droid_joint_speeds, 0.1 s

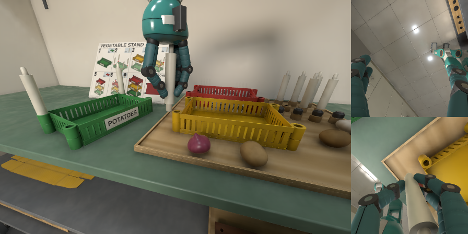R joints 93 79 -72 120 -79 87 -26, 396 -240 991, -3 0 -100, -3 -100 0, 10, tips 0 -14 145, 12 15 147, -12 13 146. L joints 99 134 -74 115 -66 100 -84, 234 522 1116, 0 0 -100, 0 -100 0, 126, tips 0 75 145, 12 -74 147, -12 -74 147. Torso joints 469. Base. Head -42 24. Camera 176 -62 1053, 68 -61 -41, -67 -74 0

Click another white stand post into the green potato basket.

[0.18, -0.86, -0.05, -0.66, -0.19, 0.13, 0.22, 1.00, 0.000, 0.000, 0.000, 0.000, 0.000, 0.000, 0.000, 0.000, 0.000, 0.00, 0.00, 0.00, 0.00, 0.00, 0.00, 0.01, 0.00, 0.000, 0.000, 0.000, 0.000, 0.000, 0.000, 0.000, 0.000, 0.000, 0.000, 0.000, 0.000, 0.00, 0.00, 0.00]
